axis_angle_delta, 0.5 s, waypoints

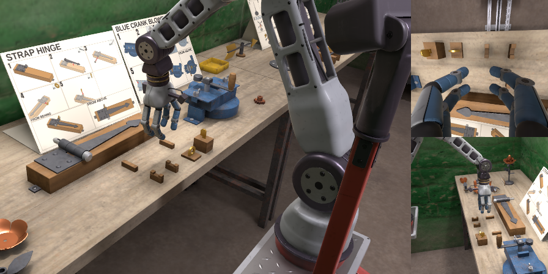R 799 -86 117, -5 -16 -99, -3 99 -16, 37, tips 19 -26 147, 18 26 146, -18 27 147, -18 -26 147. Base. Camera 159 788 695, 43 -76 -48, -83 -54 11

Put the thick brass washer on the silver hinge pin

position: -5.7 -8.7 -2.2; rotation: -0.71 0.70 0.01 4.4; thumb: 0.0 0.0 0.0; index: 0.0 0.0 0.0; middle: 0.0 0.0 0.0; ring: 0.0 0.0 0.0
base: 0.0 0.0 0.0
